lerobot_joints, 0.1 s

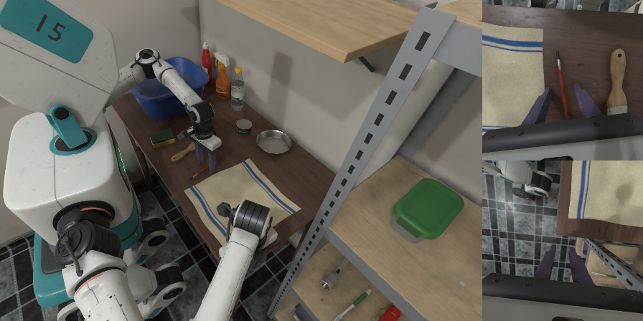R joints 112 80 -97 120 -79 101 -58, 354 -368 85, 0 0 -100, 99 14 0, 32. L joints 104 26 -104 105 -79 79 -82, 418 75 15, 0 -1 -100, -37 93 -1, 55. Torso joints 194. Base. Camera 205 -567 769, 34 59 -73, 89 -46 5
{"right_j1.pos": 111.8, "right_j2.pos": 80.4, "right_j3.pos": -96.6, "right_j4.pos": 120.1, "right_j5.pos": -79.4, "right_j6.pos": 100.9, "right_j7.pos": -57.6, "right_grip.pos": 25, "left_j1.pos": 104.1, "left_j2.pos": 26.1, "left_j3.pos": -103.7, "left_j4.pos": 104.9, "left_j5.pos": -79.4, "left_j6.pos": 79.3, "left_j7.pos": -82.1, "left_grip.pos": 43, "t1.pos": 194.3, "forward.pos": 0.0, "left.pos": 0.0, "turn_left.pos": 0.0}

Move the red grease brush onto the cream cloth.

{"right_j1.pos": 111.7, "right_j2.pos": 80.3, "right_j3.pos": -96.6, "right_j4.pos": 120.0, "right_j5.pos": -79.4, "right_j6.pos": 100.9, "right_j7.pos": -57.6, "right_grip.pos": 25, "left_j1.pos": 103.4, "left_j2.pos": 26.0, "left_j3.pos": -104.2, "left_j4.pos": 104.9, "left_j5.pos": -80.2, "left_j6.pos": 78.7, "left_j7.pos": -82.0, "left_grip.pos": 21, "t1.pos": 194.3, "forward.pos": 0.0, "left.pos": 0.0, "turn_left.pos": 0.0}
